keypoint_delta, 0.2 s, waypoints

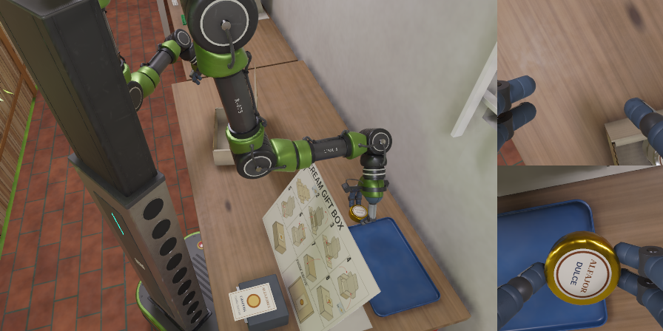R 298 937 640, -11 99 -5, -17 3 99, 49, tips 0 -33 145, 12 33 147, -12 34 147. L -202 888 1269, 6 93 35, 95 6 -31, 69, tips 0 44 145, 12 -43 147, -12 -42 147. Base. Camera 1052, -3 74 67, 100 4 0

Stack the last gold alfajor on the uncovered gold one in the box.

R480504570502499511492499478t500510498i500492498m500490499 L500500500504500499496500502t500500500i500499500m500499500 B500500500
